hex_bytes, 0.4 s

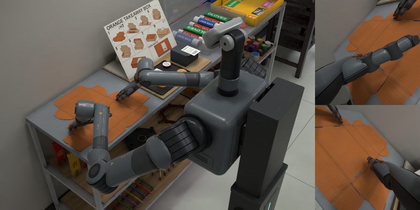R -130 1187 1426, 22 97 -9, -87 24 43, 30, tips 58 103 74, 33 143 97, 6 156 97, -22 144 97. L -332 1186 1188, 13 97 -19, 58 -23 -78, 96, tips 124 -4 34, 34 -144 95, 6 -154 100, -22 -144 97. Base. Camera 2002, -1 65 76, 100 2 0

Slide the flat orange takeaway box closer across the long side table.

87F5DC8AE80680680BB7B8008008008008008008007F980C80080080089AA008948037FA80800080080080080080080080082C82D800800800800800800
